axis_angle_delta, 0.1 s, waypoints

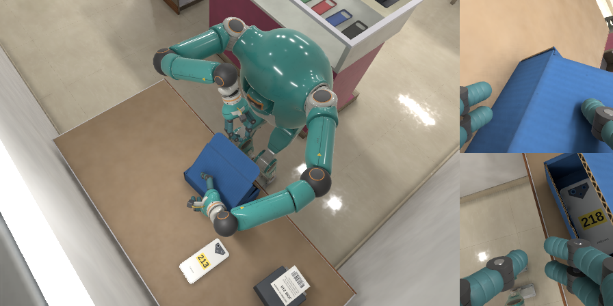R 373 126 196, 1 45 -89, 95 -28 -13, 13, tips 0 -16 146, 12 15 146, -12 14 146. L 584 142 87, -22 -76 -61, -66 -35 67, 76, tips 0 48 146, 12 -45 146, -12 -46 147. Base. Camera 830 462 1134, -36 -30 -89, -73 68 6

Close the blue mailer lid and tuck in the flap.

right position: -0.1 5.9 1.4; rotation: -0.14 0.50 0.86 12.5; gripper: 1.3; thumb: 0.0 -0.1 0.0; index: 0.0 0.1 0.0; middle: 0.0 0.0 0.0
left position: 0.0 0.0 0.0; rotation: 0.38 -0.90 -0.23 0.3; gripper: 7.5; thumb: 0.0 -0.1 -0.1; index: 0.0 0.0 0.0
base: 0.0 0.0 0.0
